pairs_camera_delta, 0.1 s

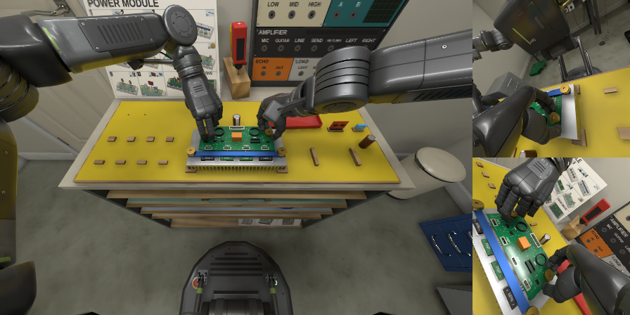R 93 -73 442, 1 54 84, -46 -74 49, 29, tips 15 25 124, 24 69 126, 6 69 125, -10 41 62, -22 39 57. L -92 -76 446, 0 54 84, -46 -75 48, 28, tips 16 -25 125, 24 -68 125, 6 -69 125, -10 -41 61, -22 -40 55. Base. Head 0 45. Camera 410, 0 -54 -84

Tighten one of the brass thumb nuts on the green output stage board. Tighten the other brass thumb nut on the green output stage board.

R: position x=+0 y=-1 z=+0 rotation rx=+0.5 ry=-10.4 rz=-15.4 thumb thumb_x=+0 thumb_y=+0 thumb_z=+0 index index_x=+0 index_y=+1 index_z=+0 middle middle_x=+0 middle_y=-1 middle_z=+0 ring ring_x=+0 ring_y=+0 ring_z=+2 little little_x=+0 little_y=+0 little_z=+3 | L: position x=-1 y=+0 z=-1 rotation rx=-0.1 ry=-9.7 rz=-16.0 grip=+1 thumb thumb_x=+0 thumb_y=+0 thumb_z=+0 index index_x=+0 index_y=-1 index_z=+0 middle middle_x=+0 middle_y=+0 middle_z=+0 ring ring_x=+0 ring_y=+0 ring_z=+2 little little_x=+1 little_y=+1 little_z=+3 | base forward=+0 left=+0 turn_left=+0.0
